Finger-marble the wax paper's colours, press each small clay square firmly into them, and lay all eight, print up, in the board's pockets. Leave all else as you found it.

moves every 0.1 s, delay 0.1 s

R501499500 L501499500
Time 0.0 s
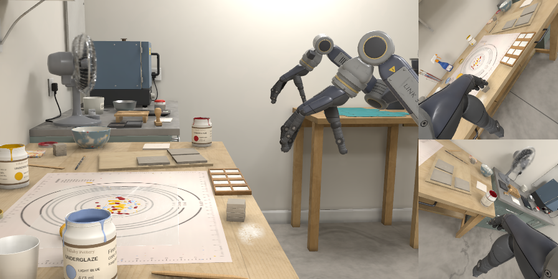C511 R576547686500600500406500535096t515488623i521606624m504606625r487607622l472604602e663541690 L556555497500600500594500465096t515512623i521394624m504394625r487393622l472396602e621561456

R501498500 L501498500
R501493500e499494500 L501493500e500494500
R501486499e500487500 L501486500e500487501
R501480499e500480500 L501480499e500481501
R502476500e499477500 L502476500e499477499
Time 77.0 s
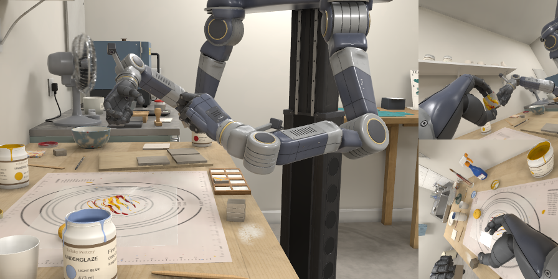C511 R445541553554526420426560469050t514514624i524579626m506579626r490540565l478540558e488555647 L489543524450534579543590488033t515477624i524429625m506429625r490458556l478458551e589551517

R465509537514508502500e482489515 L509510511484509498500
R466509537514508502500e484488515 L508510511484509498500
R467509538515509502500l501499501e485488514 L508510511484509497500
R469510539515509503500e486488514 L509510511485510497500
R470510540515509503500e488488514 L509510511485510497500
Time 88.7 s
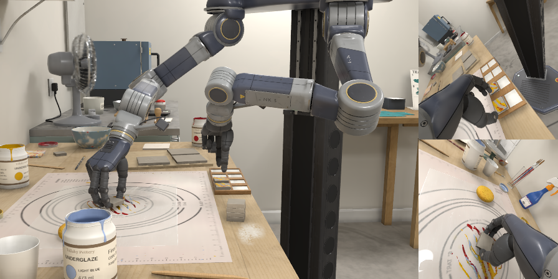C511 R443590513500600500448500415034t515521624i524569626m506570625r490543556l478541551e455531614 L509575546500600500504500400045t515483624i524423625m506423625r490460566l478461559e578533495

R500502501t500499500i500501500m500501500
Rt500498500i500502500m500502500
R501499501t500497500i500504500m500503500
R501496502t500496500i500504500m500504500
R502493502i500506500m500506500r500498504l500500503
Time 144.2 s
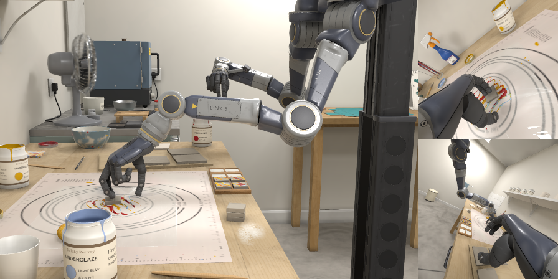C511 R514544669502582443481445419050t515514625i524579626m506580626r490540566l478539559e583543704 L450587524499600500597501523047t515484625i524422625m506422625r490460565l478460558e553546521

L503508500
L504510500e500500498
L504511500l500501501
Li500501500m500499501
hold
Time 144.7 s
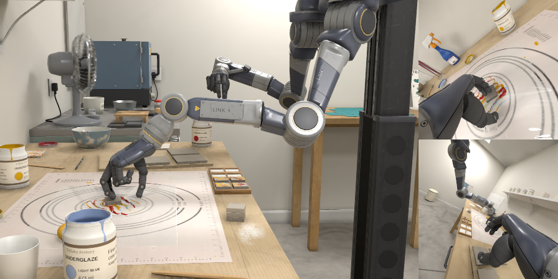C511 R514544669502582443481445419050t515514625i524579626m506580626r490540566l478539559e583543704 L450588524497600499597503523047t515484625i524421625m506422625r490459566l479461559e554546520

hold
hold
hold
L502505500
L501499500
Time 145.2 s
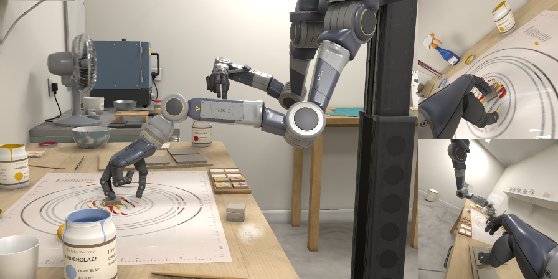C511 R514544669502582443481445419050t515514625i524579626m506580626r490540566l478539559e583543704 L450588524498600500597502523047t515484625i524422625m506422625r490459566l479461560e554546520

L497496499i500502501
L493495498
L487495497i499500500
L484498496i500499500
L487501496m500501500
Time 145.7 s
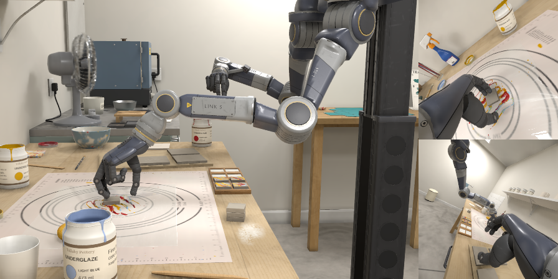C511 R514544669502582443481445419050t515514625i524579626m506580626r490540566l478539559e583543704 L444586523500600500597500523047t515484625i523423626m506421626r490459566l479461560e548542520

L493504498
L498506499
L500506499
L501506499
L501504500t500495500i500505500m500505500
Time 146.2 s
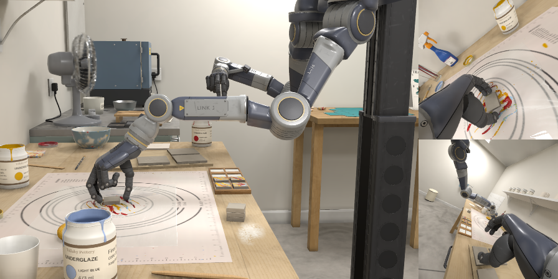C511 R514544669502582443481445419050t515514625i524579626m506580626r490540566l478539559e583543704 L442590522500600500597500523047t515484625i524422626m506422626r490459566l479461560e546541520

L501502500t500489500i500506500m500506500
L502502500t500495500i500507500m500506500
Lt500495499i500507499m500506499
Lt500498499i500503499m500502499
Lt500492499i500504499m500504499r500500499l500500499
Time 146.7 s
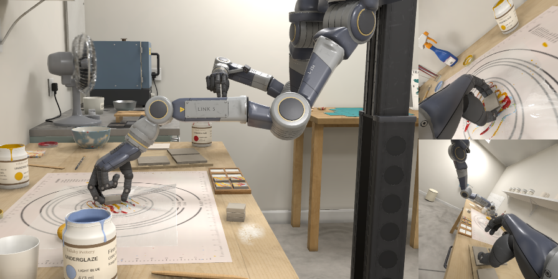C511 R514544669502582443481445419050t515514625i524579626m506580626r490540566l478539559e583543704 L442590523499600500597501523036t515480624i524429626m506429625r490459566l479461560e546541521

Lt501487498i499506499m500506499r500500497l501500497
Lt501483497i499508499m500507498
L501501499m500507498r500500497l501499497
L501493499i499508498r500500497l501499497
L502482500t501483496m499507498
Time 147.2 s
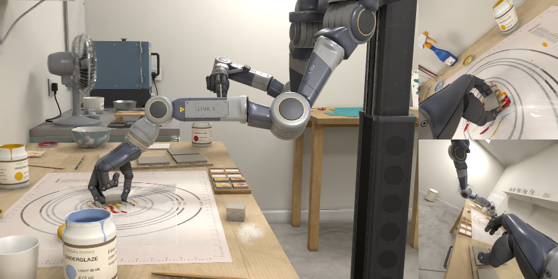C511 R514544669502582443481445419050t515514625i524579626m506580626r490540566l478539559e583543704 L442589523500600500597500523033t515478625i524430626m507429625r490460562l479460556e546541520

L503467503503499500500m499508498r500500497l500500498
R502499499m500499500 L507457507506499499500l500500498
R499498494497500499500 L512458514511499499500r500499497l500500498e499495493
R495498488494501498500 L516465520515498498500e502498495
R491497479490502497500 L518474522518497497500r500499498l500499498e503502499
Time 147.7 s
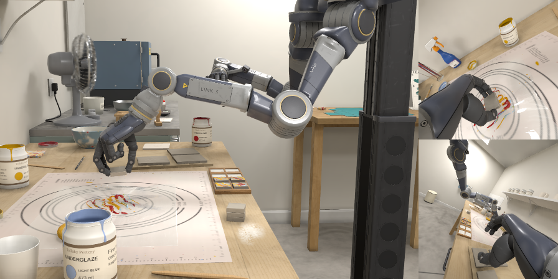C511 R513543666503580440480442422050t515514625i524579626m506579626r490540566l478539559e582544703 L447570529501599515597495525033t515478624i524430625m506429626r490459558l479460553e547540518

R487496471486502496500 L518482523519497498500e505505502
R485496467484502495500 L518485523519498498500r499499498
R485496466484503495500 L518485523518498498500
R484495465483503495500 L519485524518497498500r499499499l500499500
R484495465483503495500 L519485524519497498500
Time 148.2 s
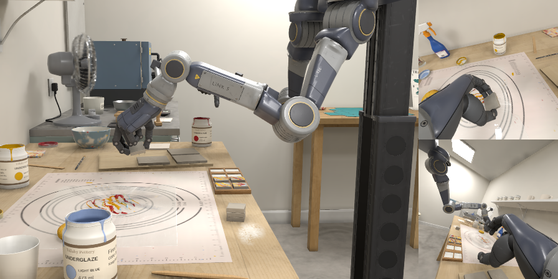C511 R504540648506559419471424442050t515514625i524579626m506579626r490540566l478539559e578550694 L456560543503588548595482526033t515478624i524430625m506429626r490458556l478459551e551544520

R485496465483503495500e494509482 L519485524519498497500
R485496465483503495500e494508483 L519486524518498497500
R485496464483503495500e493508482 L519486524518498498500
R485496464483503495500 L518486524519497498500
R485496465483503495500 L518485524519497498500
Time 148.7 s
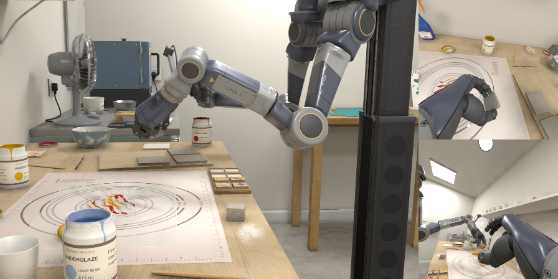C511 R495537628506529405460413471050t515514625i524579626m506579626r490540566l478539559e574555683 L466552557503566575593469523033t515478624i524430625m506429626r490458556l478458551e557550525

R485496465484503495500 L519486525518498498500
R486497465485503495500 L519486525518498498500
R487497466486503496500 L519486525519498498500
R492497470489502497500 L519486524519497498500
R497498473494501498500 L519487525518497498500
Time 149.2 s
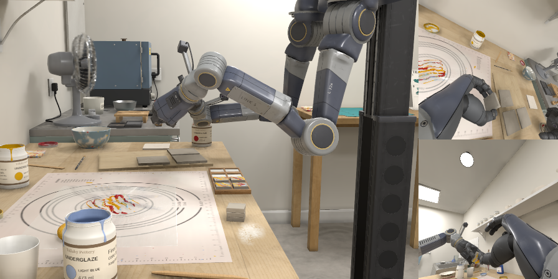C511 R487534609504503400453412496050t515514625i524579626m506579626r490540566l478539559e569557675 L476543571501536593590459515033t515478624i524430625m506429626r490458556l478458551e567556533

R500499479497501500500e494499497 L519486526518498498500
R501499485 L519486526518498499500
R501499492 L517488525517498499500
L515490524514498498500
L510493522510499499500
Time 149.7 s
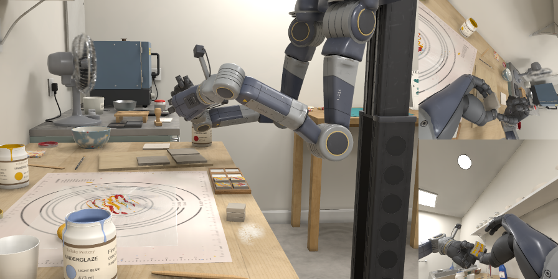C511 R486534602503500400453412498050t515514625i524579626m506579626r490540566l478539559e568557674 L485535585498506600588453505033t515478624i524430625m506429626r489458556l478458551e578560542

L506496521506499500500
L503497520
L501499519501500500500
L500500517
L501500514
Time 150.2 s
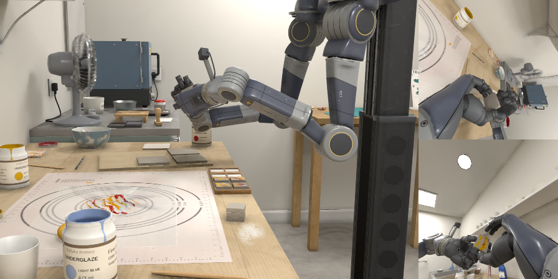C511 R486534602503500400453412498050t515514625i524579626m506579626r490540566l478539559e568557674 L486534596497500600588452502033t515478624i524430625m506429626r489458556l478458551e581560544

L501499508
L501499503
hold
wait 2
Rt500508500i500491500m500491500
Rt500502500i500499500m500498500
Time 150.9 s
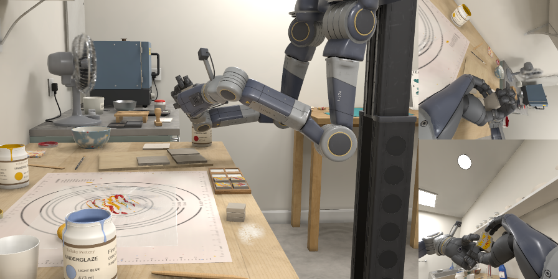C511 R486534602503500400453412498049t515515625i524579626m506579626r490540566l478539559e568557674 L486534598497500600588452503033t515478624i524430625m506429626r490458556l478458551e581560545

Rt500508499i500496500m500496499r500501499l501501499
Rt500505500i500494500m500494500r500501500l501501500
Ri500494500m500495500r500500501
Rt500499500i500494500m501500500l500500501
R502500500t500505499i500498499m500498499r500499500
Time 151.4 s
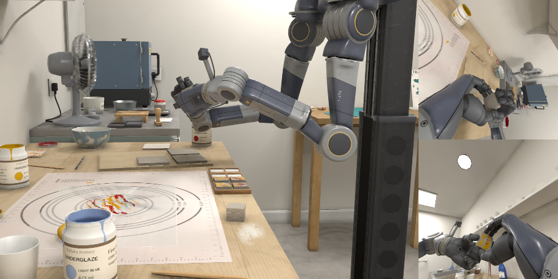C511 R486534602503500400453412499036t515521625i524571626m506572626r490540566l479539559e568557674 L486534598497500600588452503033t515478624i524430625m506429626r490458556l478458551e581560545

Rt501511497i499496498m500496498r500500497l500500498
Rt501516496i499494498m499493497
Rm499493498r500500497l501500497 Lt501488498i500506499m500506498
Ri499493499r500500497l501501497 L501500499t500496499i500502499m500502499
Rr500500497 L501500498t500501500i500499500m500499500
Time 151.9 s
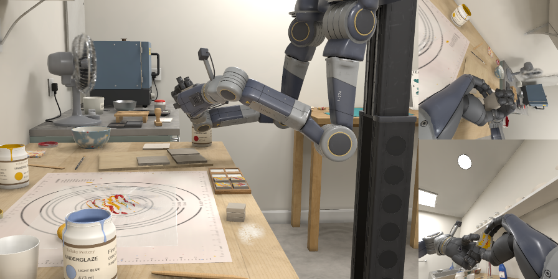C511 R486534602503500400453412498033t515523624i523571625m506572625r490540562l479540556e568557673 L486534598497500600588452502034t515479625i524429625m506429626r489458556l478458551e581560545

Ri499492499m500492498r500500497l500500498 Lt500502500i500498500m500498500
R501499502r500500497l500500498 L501499497t500503500i500497500m500497500
R501499510501500500500 L502499490t500504500i500496500m500496500
R502501516502499500500m500493498r500501498l500501498 L502500481499500500500t500506500i500493500m500493500r500500503l501502502
R504505510507498502500 L502503469496501501500m500495500r500501504l501503503
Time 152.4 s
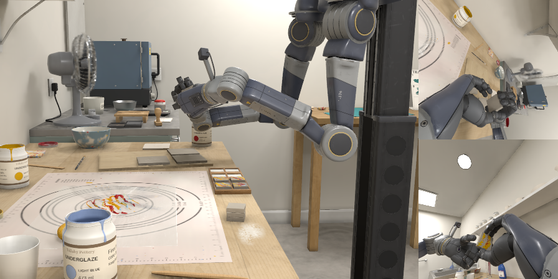C511 R487535606504503400453412496033t515523624i523571626m506571625r491540558l479541553e569557674 L487534592497501600588452503047t514484625i524423625m506422626r490458558l478460552e581560544

R507509500513497504500 L503505459492502503500r500502507l500502505
R509511493516496505500t502514497r499501498l500501498 L503508457487502505500t501501500r500500504
R509511490517495506500e491494514 L502510460484503506500r500500504l501500503
R509511489518495506500e490493515 L502510463483504507500l501500502
R509512489518495505500r500502499e491493513 L502511464483503507500r500500502
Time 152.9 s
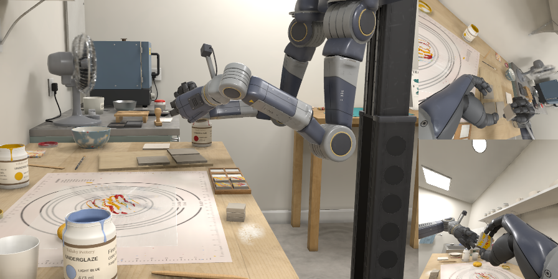C511 R491542602510534406463414465033t515523624i523571626m506571625r490541556l478542551e566555680 L487541569500527596593464510050t515486625i524421625m506421626r490459564l479461558e577560540

R509512488517495505500e491492511 L502511463483503507500r500500502l500500502e494496485
R510512488517496506500e490492511 L503511463482503507500
R510512488517496506500e489491512 L503511463482503506500r500501501
R510512488517495505500 L503511464483503506500
R510512488517495505500 L502511464483503507500
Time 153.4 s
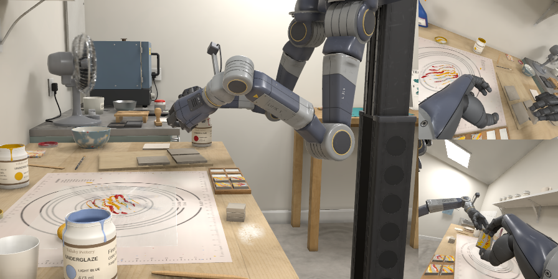C511 R496551596513563423475427436033t515523624i523571626m506571625r490543556l478542550e561550686 L488548548500556583597480514050t515486625i524421625m506421626r490460566l478461559e574558533

R510512487517496505500 L502511464483503507500
R510512487517496506500 L504511464483503506500
R510512488517495506500 L505512465483504506500
R510512488517495505500 L507512466482504506500
R510513487517496505500e475482505 L510512466482504505500
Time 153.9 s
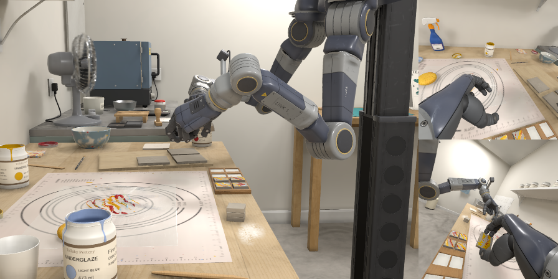C511 R500558591512583446486448416033t515523624i523571626m506571625r490543556l478542550e551543690 L489555530497577563599495511050t515486625i524421625m506421626r490460566l478461559e574557529

R510513487517496506500e474481503 L514512468482505504500
R511513488516496506500e473481498 L516512469483506503500
R511513487516495505500t500514497i500493498 L519512470483507502500
R510513487517495505500 L522512471483507502500
R510514487517496506500 L525512472482507501500
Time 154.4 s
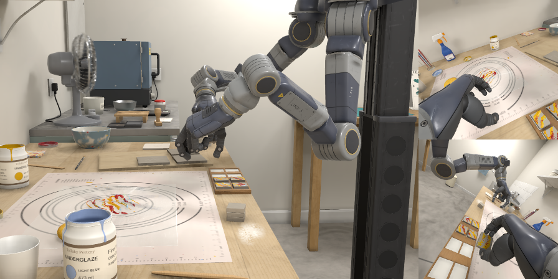C511 R505566584507597477498477403033t515523624i524571625m506571625r490543556l478542550e536533689 L498563511497593536600503500050t515486625i524421625m506421626r490460566l478461559e578557529

R511515488516496506500 L526512473482507500500
R510521490514496504500 L527513475483508500500
R507527492512497503500 L526514476484507500500
R504525496 L521516480487506499500
R502518499502500501500e500502496 L516517485490505499500
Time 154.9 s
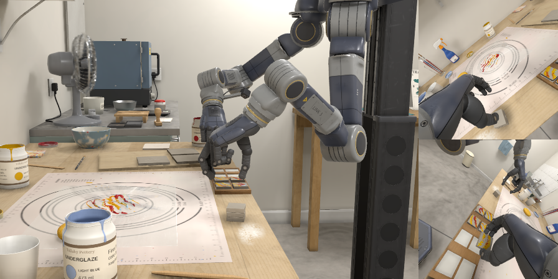C511 R508579580501600500504500400033t515523624i524571625m506571625r490543556l478542550e528529679 L512572495500600505599501486050t515486625i524421625m506421626r490460566l478461559e583559532

R502509501500500501500 L511517492493503500500
L506514497
L502508499
R500500501 L501502500
L501500500499500500500
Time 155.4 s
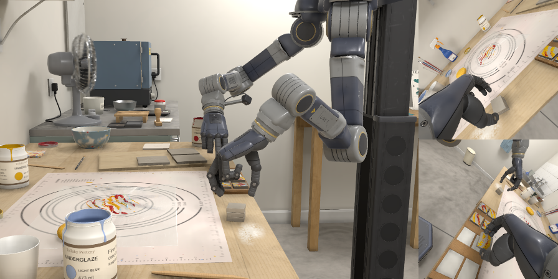C511 R508581580500600500505500400033t515523624i524571625m506571625r490543556l478542550e528529679 L514577493500600501599500484050t515486625i524421625m506421626r490460566l478461559e585560536

hold
hold
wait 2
Rt502514497
L500499502
hold
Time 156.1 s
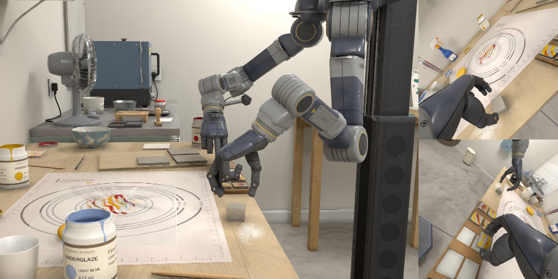C511 R508581580500600500505500400033t515523624i524571625m506571625r490543556l478542550e528529679 L514577493500600500599500484050t515486625i524421625m506421626r490460566l478461559e585560536

L501499502
hold
hold
R500505500500501500500 L501506501500502500500
R499511499500502500500 L501513502500504500500
R500513499 L501515502500504500500
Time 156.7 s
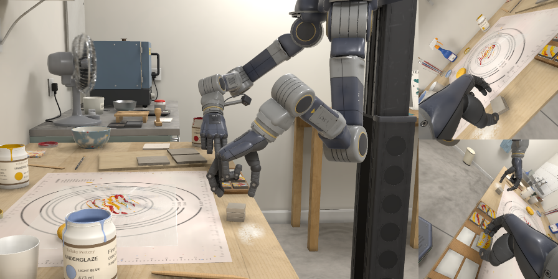C511 R508583580500600500503500400033t515523624i524571625m506571625r490543556l478542550e528530679 L514579494500600500598500482050t515486625i524421625m506421626r490460566l478461559e585560537

R501510500 L502513502
R501507501 L502510501
R501504501 L501507501t500496500i500504500m500505500
R501502501 L501504501t500488500i500512500m500512500
Rt501510498i499495499m500495498 L501502501t500496500i500502500m500502500
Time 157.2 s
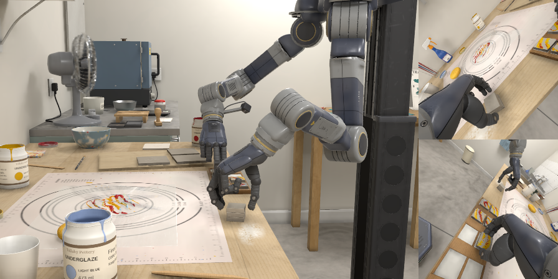C511 R508587580500600500503500400033t515523624i524571625m506571625r490543556l478542550e530532678 L514585494500600500598500479046t515484625i524423625m506423626r490460566l478461559e586560539

Rt500504500i500498500m500498500 Lt500498500i500502500m500503500
Rt500499500i500501500m500501500 Lt500498499i500502499m500503499
Rt500498500i500502500m500502500 Lt500491498i499507499m500507498r500500499l501500499
Rt500497500i500504500m500504500 Lt501486498i499508499m500508498r500500497l501500497
Rt500496500i500504500m500504500 Lt501485497i499507499m500507498
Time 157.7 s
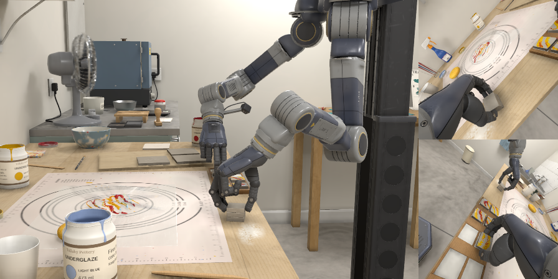C511 R508587580500600500503500400038t515520624i524572625m507573625r490543556l478542550e530532678 L514586494500600500598500479034t515479624i524429625m506429625r490460565l479461559e586560539

Rt500497500m500504500r500499502l500499501 Li499507499m500507498r500500497l501500497
Ri500502500r500498504l500499503 Lm500508498r500500497l501499497
Rt500499500r500497504l501498506
Ri500501500r500500505l500499504 Li500508498r500500497l500500498
Rr500500503 Lr500499497l500500498
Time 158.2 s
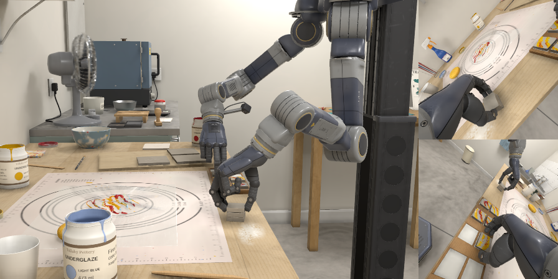C511 R508587580500600500503500400045t515517624i524577625m507577625r490540560l478540555e530532678 L514586494500600500598500479033t515478624i524430625m506430626r490460560l479460554e586560539

Rr500500502l500500502
Rr500500502
R501499499r500500502 Li499506499r500499498l500499499
R501499498r500500502l500500502 L501498501
R501500498r500500502 L501490501
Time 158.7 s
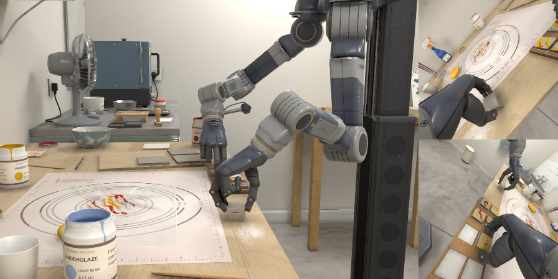C511 R508587579500600500503500400046t515517624i524577625m507577625r490541564l478540557e529532678 L514586494500600500598500479033t515478624i524430625m507430625r490459557l479460552e586560539

R501500499r500500502 L501481500
Rl501500501 L501479500r500499499l500499499
R501499500 L501482501
R501498501l501499501 L501489501
R501496503 L501496501
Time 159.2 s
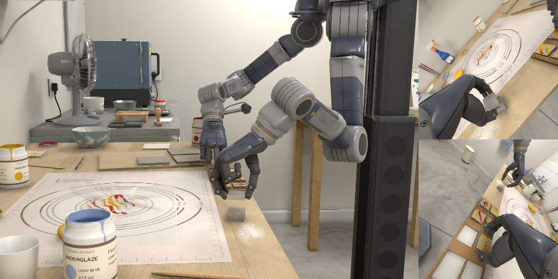C511 R508587578500600500503500400046t515517624i524577625m507577625r490541566l479540559e529532677 L514577494500600500598500479033t515478624i524430625m507430626r490458556l478459551e585560536

R501492503
R501487503
R501480502
R501476502
R501478502e493489503
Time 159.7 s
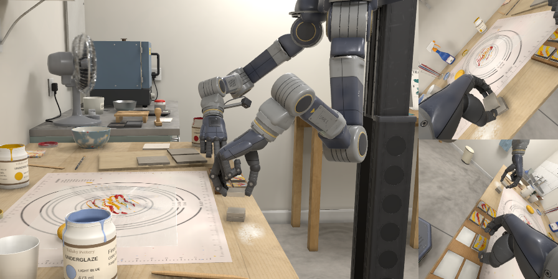C511 R508580579500600500503500400046t515517624i524577625m507577625r490541566l479539560e528529679 L514577494500600500598500479033t515478624i524430625m507430626r490457556l478458551e585560536

R501484502
R501492501
hold
hold
L493498502500499500500
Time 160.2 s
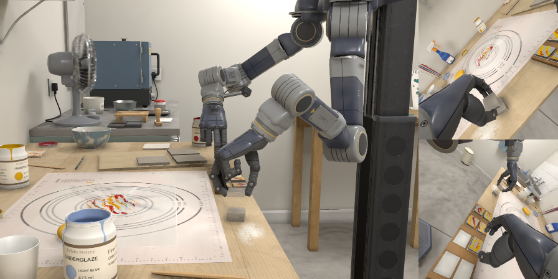C511 R507575580500600500503500400046t515517624i524577625m507577625r490541566l479539560e526526680 L514577494500600500598500479033t515478624i524430625m507430626r490457556l478458551e585560536

L483498504500497500500e498498492
L471498507500495500500
L462498508500493500500
L456498510500492500500
L453498510500491501500
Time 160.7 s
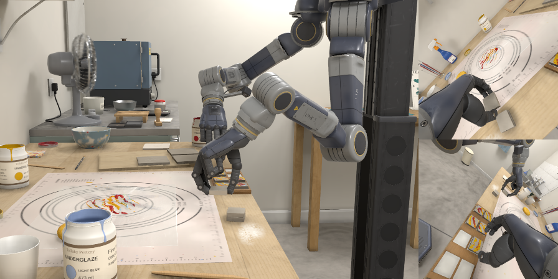C511 R508575580500600500503500400046t515517624i524577625m507577625r490541566l479539560e526527680 L499577497501600500599499488033t515478624i524430625m507430626r490457556l478458551e580558530

L452497511499491501500
L453497511499491501500
L453497510500491501500
L452497510500491501500
L452497510500491501500
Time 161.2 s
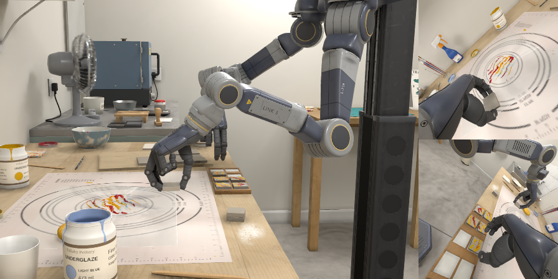C511 R508575580500600500503500400046t515517624i524577625m507577625r490541566l479539560e526527680 L470576503500600500600500506033t515478624i524430625m507430626r490457556l478458551e565552523

L453498510499491501500e466481490
R501499501 L453501510499491500500
L456506510500491501500
L466518508500494501500
L479528505500496501500
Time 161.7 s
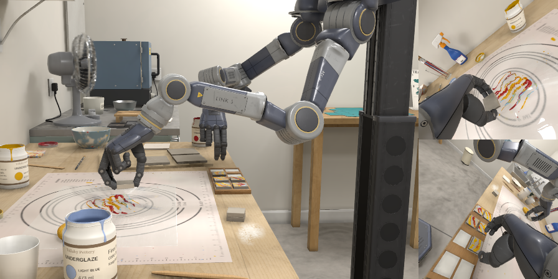C511 R507575580500600500503500400046t515517624i524577625m507577625r490541566l479539560e526526680 L446579508501600500598499521033t515478624i524430625m507430626r490457556l478458551e548543521

L491526502
L499519500
L502512500
L502508501t502489498i499505499m499505498
L501504501t500496500i500502500m500502500
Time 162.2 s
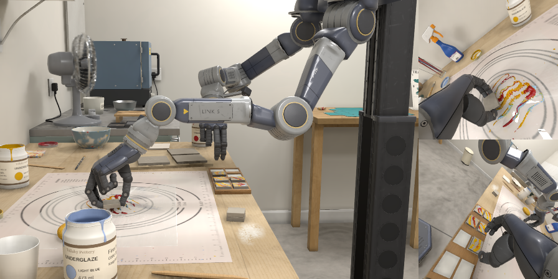C511 R508575580500600500503500400046t515517624i524577625m507577625r490541566l479539560e526526680 L444589509500600501597500523033t515478624i524430625m507430626r490457556l478458551e547543523

L501502501t500501500i500499500m500499500
Lt499502500i500498500m500498500
Lt500503500i500496500m500496500
L502496500t500504500i500496500m500495500
L503493501t500506500i500494500m500492500r500500503l500501504
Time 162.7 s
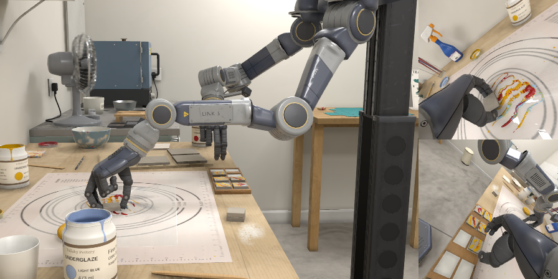C511 R508575580500600500503500400046t515517624i524577625m507577625r490541566l479539560e526526680 L444590509500600501597500523038t515480624i524427626m506427625r490457556l478458551e547543523

L505490502t500503500m500495500r500501504l500501503
L509490502i500498500m500498500r500502507l501502506
L514493503r500501504l500500503
L517497505r499500503l500500503
L514501505r500500502l500500502
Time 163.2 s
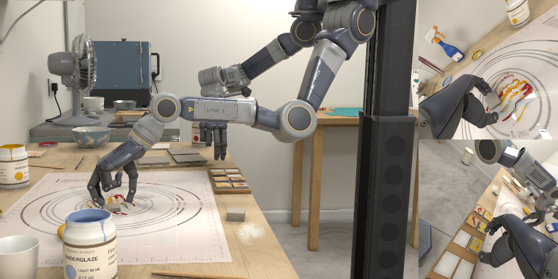C511 R508575580500600500503500400046t515517624i524577625m507577625r490541566l479539560e526526680 L449586510500600501597500523048t515485624i524422626m506422625r490459563l478460557e552546524

L509505502r500500502
L505507501r500500502
L503506501r500500502l501500501
L503508502r500501501
L504510502
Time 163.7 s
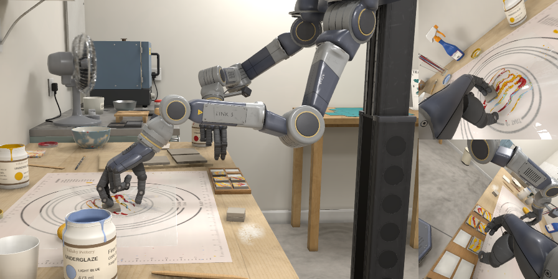C511 R508575580500600500503500400046t515517624i524577625m507577625r490541566l479539560e526526680 L451588510498600500597502523047t515485624i524422625m506422625r490459566l479460559e554548524

L504510502500500498500l500501501
L504511501
hold
hold
L503504501i499501500
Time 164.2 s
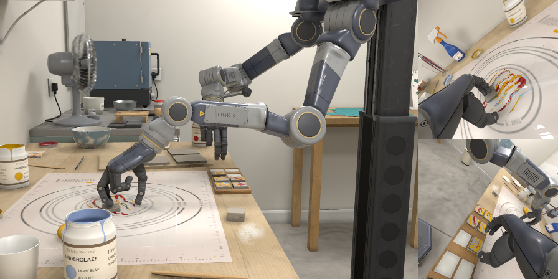C511 R508575580500600500503500400046t515517624i524577625m507577625r490541566l479539560e526526680 L451588510497600499597503523048t515485624i524422625m506422625r490460566l479461560e555548525

L501499501
L497496500m500501501
L493495499i500501500
L488495498
L484496497i501500500
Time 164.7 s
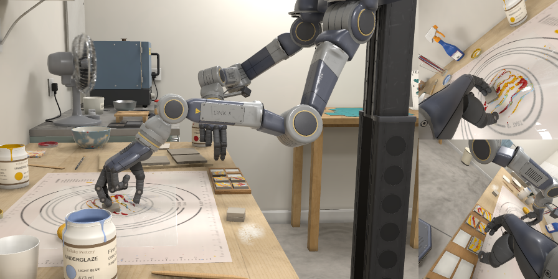C511 R507575580500600500503500400046t515517624i524577625m507577625r490541566l479539560e526526680 L449587510500600500597500523047t515485624i523423625m506422626r490460566l479461560e551545524

L487500497m500500499
L493504498
L498506500
L500506501
L501505501
